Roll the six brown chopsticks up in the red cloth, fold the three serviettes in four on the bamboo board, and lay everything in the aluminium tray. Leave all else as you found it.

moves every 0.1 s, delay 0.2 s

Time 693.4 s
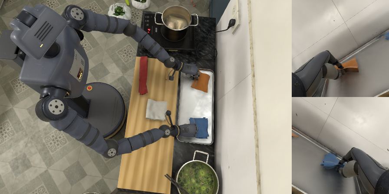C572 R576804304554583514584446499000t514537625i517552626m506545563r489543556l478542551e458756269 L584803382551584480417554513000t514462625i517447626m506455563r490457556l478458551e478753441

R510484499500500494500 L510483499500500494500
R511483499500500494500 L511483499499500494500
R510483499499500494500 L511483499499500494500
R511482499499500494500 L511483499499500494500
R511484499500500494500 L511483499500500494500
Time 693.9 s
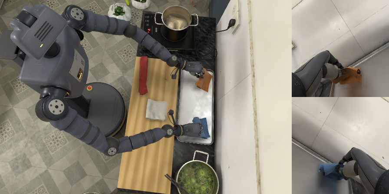C572 R581795303562578513578438499000t514537625i517552626m506545563r489543556l478542551e458757272 L589795382559578480423562513000t514462625i517447626m506455563r490457556l478458551e478754439

R512483499500500494500 L511484499500500494500e503498492
R512483499499500494500 L512483498499500494500
R512482499499501494500 L512483499499500494500
R512484499499501494500 L512483499499500494500
R512484498499500493500 L512483499499500494500
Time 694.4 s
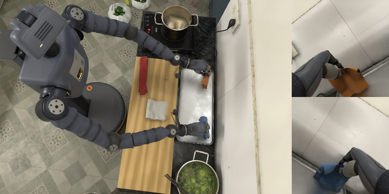C572 R589784302571570512570429501000t514537625i517552626m506545563r489543556l478542551e461758277 L597784381568570479431571512000t514462625i517447626m506455563r490457556l478458551e479754435

R512484498500500493500 L512484498499499494500
R512485499500500494500 L511486499500499494500e504498486
R510487499499500495500 L509488499500500495500e506494493
R506491499 L507490500500500496500e506492497
R503495500500501498500 L503495500e503495498
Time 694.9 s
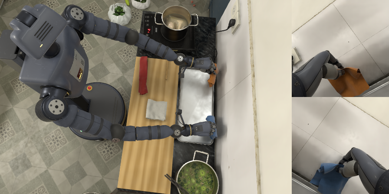C572 R596776302578562511562421501000t514537625i517552626m506545563r489543556l478542551e464759289 L604776380575562478438578511000t514462625i517447626m506455563r490457556l478458551e481754427

L501497499500500499500e501498499
hold
hold
hold
hold
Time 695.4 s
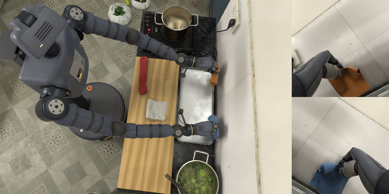C572 R597774301580560510560420501000t514537625i517552626m506545563r489543556l478542551e466759293 L605774380577560478441580511000t514462625i517447626m506455563r490457556l478458551e482752426

R499500500 L499500501
hold
R499500499
hold
hold
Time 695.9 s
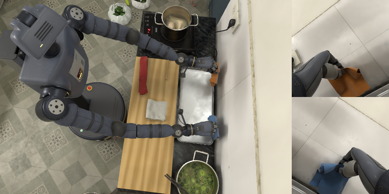C572 R597774301580560510560420501000t514537625i517552626m506545563r489543556l478542551e465759293 L605774380577560478441580511000t514462625i517447626m506455563r490457556l478458551e482752426

hold
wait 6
R497503501500499501500 L497504500
R493508501 L493508500
R489513500500500501500 L489513501500500501500
R486516501500500502500 L486516502500500502500
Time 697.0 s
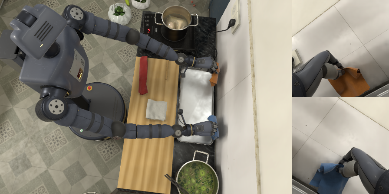C572 R597775302579560511560420501000t514537625i517552626m506545563r489543556l478542551e465759291 L605775380577560478441580511000t514462625i517447626m506455563r490457556l478458551e482752426

R484516501500500503500 L484517502500500503500
R483515501501500504500 L483515502500500504500
R483514502501500505500 L482514502501500505500
R482514502501500506500 L482514501501500506500
R482514502501500507500 L483514502501500507500
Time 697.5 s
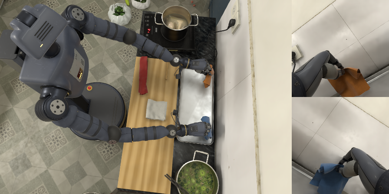C572 R589783302576564511564423501000t514537625i517552626m506545563r489543556l478542551e458765286 L597783381574564478437577511000t514462625i517447626m506455563r490457556l478458551e476759431

R483516502501500508500e495490471 L483515502500500508500
R484516502501500508500e497488474 L484516501500500508500
R484516501501499509500e498488479 L484516501501500509500
R485516502501499509500e499488482 L485515501501501509500
R486515502500500509500e500488485 L486515502501501509500
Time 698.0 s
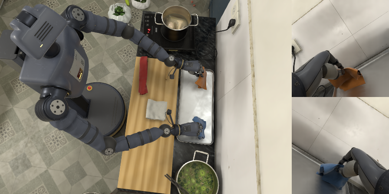C572 R579791303568573512573432499000t515537625i517552626m506545563r489543556l478542551e454762272 L587791382565573479428568511000t514462625i517447626m506455563r490457556l478458551e474759440

R487514502501500509500 L487515502501500509500
R488514501501500510500 L488514502501500510500
R488514501501499510500 L488515501501500510500
R489514500501500509500 L489514501501500509500
R491512501501500507500 L491511501501500507500
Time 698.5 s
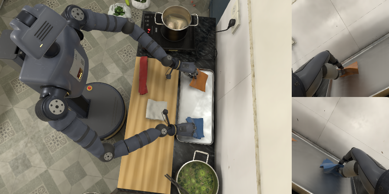C572 R572799304556582513583444499000t515537625i517552626m506545563r489543556l478542551e454756264 L580799382553582480418556513000t514462625i517447626m506455563r490457556l478458551e475754446

R494509501500500506500 L494508501501500505500
R497504500 L497504501500500503500
hold
L500500500
hold
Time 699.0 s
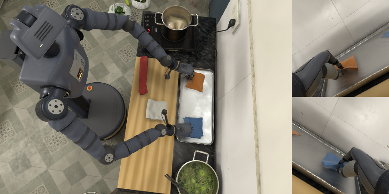C572 R567806304544589514590456498000t515537625i517552626m506545563r489543556l478542551e455753261 L575806383542589481411544513000t514462625i517447626m506455563r490457556l478458551e476752448

hold
hold
R500499501
R501499501
hold
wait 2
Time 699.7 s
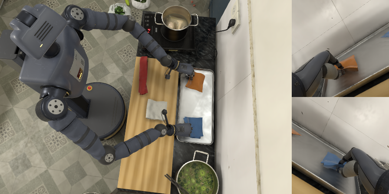C572 R567806304544589514590456498000t515537625i517552626m506545563r489543556l478542551e455752262 L575806383542589481411544513000t514462625i517447626m506455563r490457556l478458551e476752448

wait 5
L500499500
R499496501500500501500 L500495500501500501500
R498491501500500502500 L499491500501499502500
R498485500500500503500 L497485500501499503500
R497482500501500503500 L496482500501499504500
R496480500501500504500 L496480500501499504500
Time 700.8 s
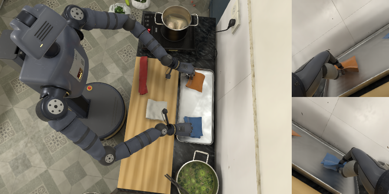C572 R566803305542590514591458498000t515537625i517552626m506545563r489543556l478542551e456751261 L574803383540590482410542513000t514462625i517447626m506455563r490457556l478458551e477750449

R494481500500500505500 L495481500502498504500e507483507
R494480500500500505500 L494481500502498505500
R493481501501499506500 L493481500502498505500
R492481501501499506500e503479490 L492482501502499506500
R491482501500500506500e502480491 L491481500502499506500
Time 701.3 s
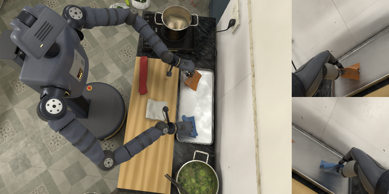C572 R564793305535592515594465498000t515537625i517552626m506545563r489543556l478542551e457742255 L572793383533593486407535511000t514462625i517447626m506455563r490457556l478458551e480742452

R491482501500500506500 L491481500503498506500
R491482501501500506500 L491482500503498506500
R490483501501500506500 L490484501502498506500
R489484502501500506500 L489485501502498506500
R488485501500500506500 L487485501503498505500
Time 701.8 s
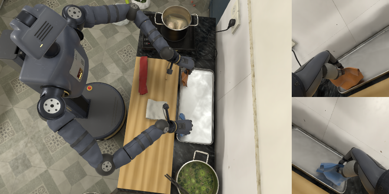C572 R558784305525596516597475497000t515537625i517552626m506545563r489543556l478542551e458733251 L566783384523597491403524510000t514462625i517447626m506455563r490457556l478458551e482735455

R487487501500500505500 L486486501503498505500
R485488502501500505500 L485488501503498505500
R485489502501500505500 L485489501503498505500
R487491501500500505500 L488491501503498504500
R491494501 L492493501502499503500
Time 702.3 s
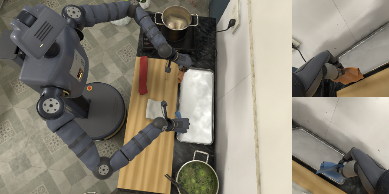C572 R551776306515597517599485497000t515537625i517552626m506545563r489543556l478542551e457728247 L558776384514599497401515507000t514462625i517447626m506455563r490457556l478458551e483731456

R495497501500499502500 L495497500e502494500
hold
hold
hold
hold
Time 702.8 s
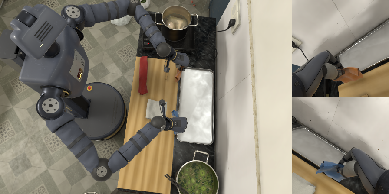C572 R547774307511598517599489498000t515537625i517552626m506545563r489543556l478542551e456726246 L555774385511599499401511506000t514462625i517447626m506455563r490457556l478458551e483728457

R500499500
L500499500
R500499500e501501499 Le501504500
Re501505498 L500499500e502507500
Re500508498 Le502509500
Re500509498 Le502509500
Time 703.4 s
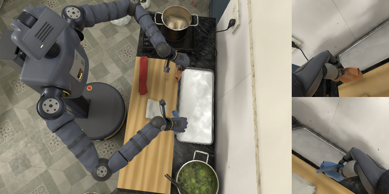C572 R547774306511598517599489498000t515537625i517552626m506545563r489543556l478542551e456726246 L555774385511599499401511506000t514462625i517447626m506455563r490457556l478458551e484729457

Re501510499 Le502510500
Re501511499 Le502510500
Re501510499 L500500500e502509500
R500500500e501508499 Le502507500
R500500500e500505499 L500500500
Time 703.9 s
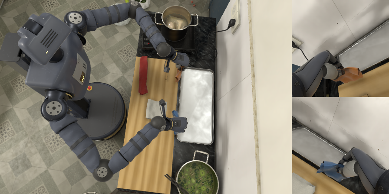C572 R547774306511598517599489498000t515537625i517552626m506545563r489543556l478542551e457731245 L555774385511599499401511506000t514462625i517447626m506455563r490457556l478458551e485734457

hold
hold
hold
hold
hold
hold
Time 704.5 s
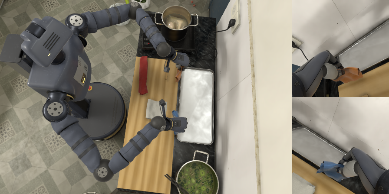C572 R547774306511598517599489498000t515537625i517552626m506545563r489543556l478542551e457733245 L555774385511599499401511506000t514462625i517447626m506455563r490457556l478458551e485736457

hold
R500500500
hold
hold
hold
R500503500 L499503500
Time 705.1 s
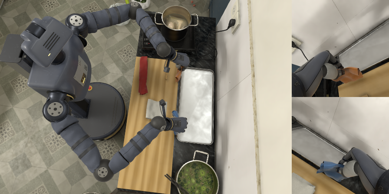C572 R547774306511598517599489498000t515537625i517552626m506545563r489543556l478542551e457733245 L555774385511599499401511506000t514462625i517447626m506455563r490457556l478458551e485736457

R500507500 L499506500500500501500
R501510500501501501500 L501510500
R502511500 L503512500500500501500
R505511500 L505512500
R507511499 L507511499
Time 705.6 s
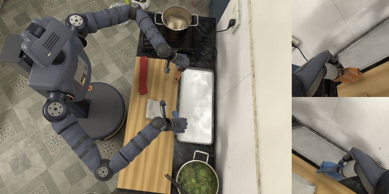C572 R547777306510598518599490497000t515537625i517552626m506545563r489543556l478542551e457735245 L555776385510599499401510506000t514462625i517447626m506455563r490457556l478458551e485737457

R508510499 L509510499
R510509499 L510509499
R512508499 L511508499
R512508499 L513507499
R513507499 L513507499
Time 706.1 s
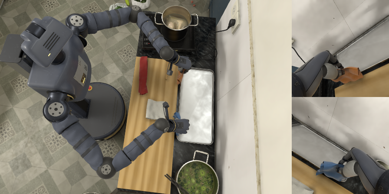C572 R552783306510598518599490497000t515537625i517552626m506545563r489543556l478542551e459737247 L560783384509600499401509506000t514462625i517447626m506455563r490457556l478458551e486740454

R513507499 L513507498
R512508498499500499500 L513508499500500499500
R512508499 L512508499
R512508499500500499500 L512508499500500498500
R513508499500500498500 L512508499
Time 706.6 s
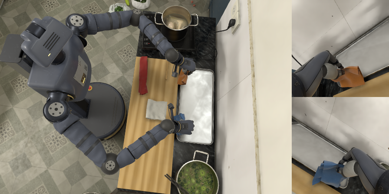C572 R559787305511598517599490497000t515537625i517552626m506545563r489543556l478542551e462739251 L567787384510600499401510506000t514462625i517447626m506455563r490457556l478458551e487741450

R513508498 L512508499
R512508498 L512508499500500498500
R512509499500500498500 L512509499
R512509499 L512509498500500498500
R511509499500500498500 L512508499
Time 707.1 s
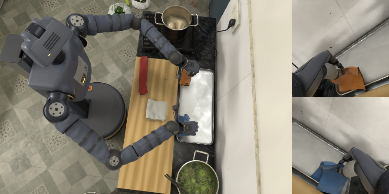C572 R566792304512598517599488497000t515537625i517552626m506545563r489543556l478542551e466741256 L574792383512599499401512506000t514462625i517447626m506455563r490457556l478458551e488743445

R512508498 L512508499499500498500
R512508499500500498500 L512508499
R512508499e506501509 L512509499500500498500
R512509499499500498500e506501510 L512508498500500497500
R513507498499501497500e507502511 L512508499
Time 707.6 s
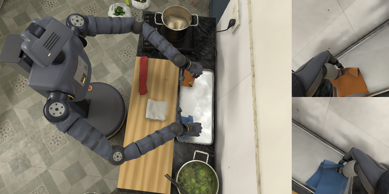C572 R573797304515597518599485498000t515537625i517552626m506545563r489543556l478542551e468744261 L581796382515599499401515506000t514462625i517447626m506455563r490457556l478458551e489745440

R512508499 L512507499500500498500
R512507498500500498500 L512507499500499498500
R513507499500500497500 L513507498500500497500
R513507498500500497500 L513507498500500497500
R513506499500500498500 L513506499
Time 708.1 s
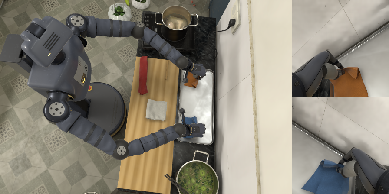C572 R579800303518597517598482497000t515537625i517552626m506545563r489543556l478542551e472745267 L587800382518598499402518505000t514462625i517447626m506455563r490457556l478458551e491747433

R514505499499500498500 L513505499499500498500
R514505499499500497500 L514505499499500497500
R513506499 L513506499500500497500
R511505499500500498500 L511504498
R508503499 L508502499500500498500
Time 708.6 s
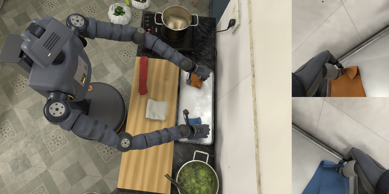C572 R587804303523596516597477498000t515537625i517552626m506545563r489543556l478542551e476747276 L595804381523597498403523505000t514462625i517447626m506455563r490457556l478458551e491748424

L504501500
R501500500
hold
hold
hold
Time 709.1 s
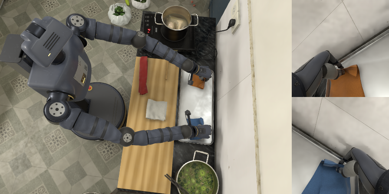C572 R590805302524596516597476498000t515537625i517552626m506545563r489543556l478542551e478748282 L598805381525597498403525505000t514462625i517447626m506455563r490457556l478458551e492748417

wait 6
R501500500500500498500t501511497i502489496 L501500500500500499500t502488496i501511496
R502500500500500497500t501505498i501496498m500499504r500499502l501499503 L502500500500500497500t501494497i500504498m500501504r500501502l501501502
R503501500499500495500t501498499i499506500m500499509r500499505 L503501499499500495500t501502498i498493500m500501509r500501505l501501503
R504501500499500494500t500494500i498510500m500500508r500498509l501498507 L504501500499500494500t501505499i498487501m500500508r500502505l501502504
R504501500499500493500t500493500i498511500m500500506l500499504 L504501500499500493500t501505499i498485500m500500506r500502507l500501503
